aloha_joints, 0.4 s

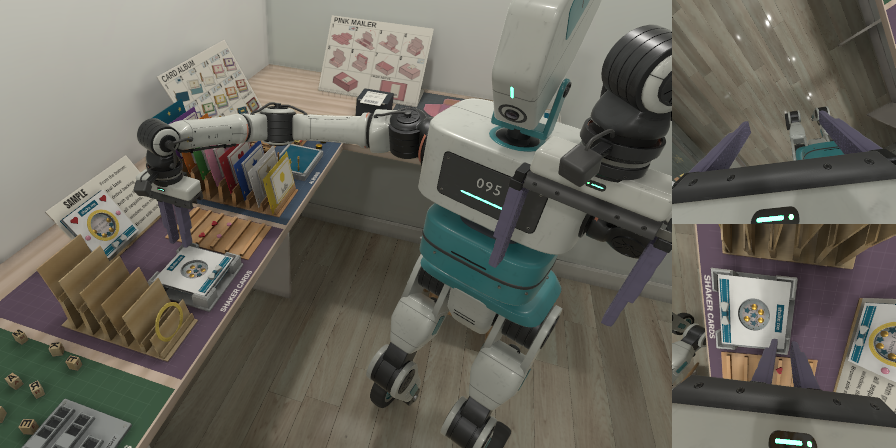R joints 74 65 -58 68 -104 104 -21, 486 -540 913, 0 -1 -100, 35 -94 1, 24. L joints 156 27 -125 80 -36 104 -139, 400 187 1218, 0 0 -100, 0 -100 0, 128. Torso joints 310. Base. Camera 874 231 1603, -61 -49 -62, -65 75 4
[2.722, 0.472, -2.183, 1.399, -0.629, 1.816, -2.419, 1.00, 1.295, 1.136, -1.007, 1.183, -1.808, 1.811, -0.367, 0.19, 0.310, 0.000, 0.000, 0.000]

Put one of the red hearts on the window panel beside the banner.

[2.721, 0.472, -2.184, 1.398, -0.630, 1.815, -2.420, 1.00, 1.141, 1.379, -0.989, 1.406, -1.681, 1.717, -0.273, 0.19, 0.310, 0.000, 0.000, 0.000]
